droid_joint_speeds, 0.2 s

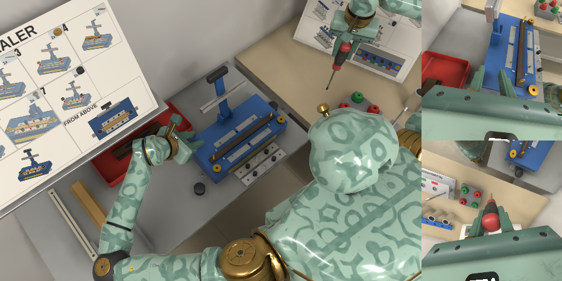R joints 153 61 -116 110 -106 128 -128, 409 -316 285, 0 0 -100, 78 63 -1, 29. L joints 66 53 -58 111 -100 65 -53, 498 112 89, 15 -76 -64, -98 -17 -3, 31. Torso joints 268. Base. Camera 1 392 1096, 41 -27 -87, -55 -83 1

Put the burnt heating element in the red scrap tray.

[0.00, 0.00, 0.00, 0.00, 0.00, 0.00, 0.00, 1.00, 0.34, -0.36, -0.34, 0.51, -0.86, 0.24, 1.06, 0.72, 0.000, 0.000, 0.000, 0.00]
